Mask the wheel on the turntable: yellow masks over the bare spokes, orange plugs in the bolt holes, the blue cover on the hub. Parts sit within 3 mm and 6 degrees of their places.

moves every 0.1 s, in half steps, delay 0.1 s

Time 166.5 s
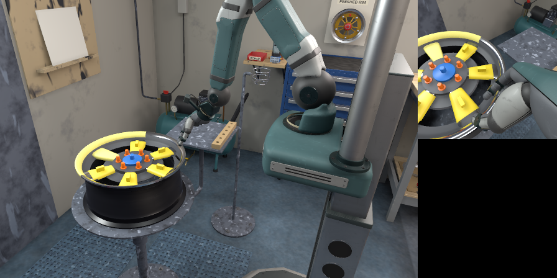C528 R479632499452580464481531593018t515524624i515570625m507544574e532498481

done
